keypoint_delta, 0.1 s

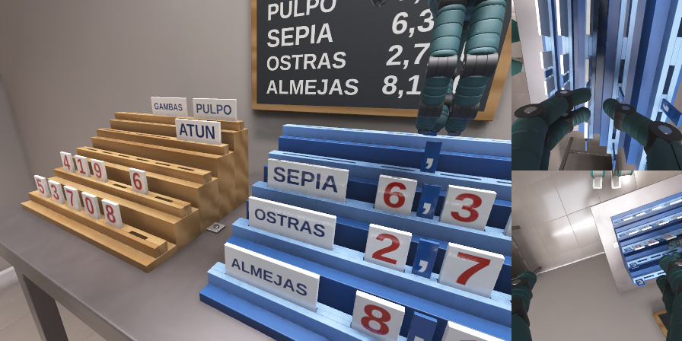R 308 -195 43, 0 100 0, -71 0 71, 126, tips 0 -75 146, 12 74 147, -12 74 147. L 177 26 242, -3 100 -5, 49 6 87, 12, tips 0 15 145, 12 -14 147, -12 -14 146. Base. Head 45 19. Camera 222, 0 32 95, 100 0 0

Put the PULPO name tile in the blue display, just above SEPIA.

R500500500 L459492534500499503504501510t500500500i500500500m500501500 B500500500
